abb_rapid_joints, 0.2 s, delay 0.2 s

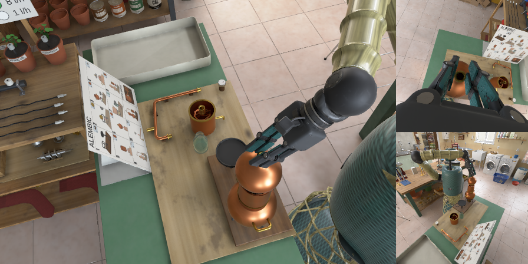R joints 139 6 105 111 107 70 65, 351 329 1250, 39 49 -78, 79 -62 0, 24. Torso joints 470. Camera 197 649 1903, 39 -36 -85, -75 -66 -6
MoveAbsJ [138.8,6.3,104.9,110.5,107.2,69.6,65.3], vmax, fine, tool0;
g_MoveTo 24.4;
Set_torso [469.9];

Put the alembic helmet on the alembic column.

MoveAbsJ [138.3,5.6,104.4,110.8,107.6,69.6,65.5], vmax, fine, tool0;
g_MoveTo 0.0;
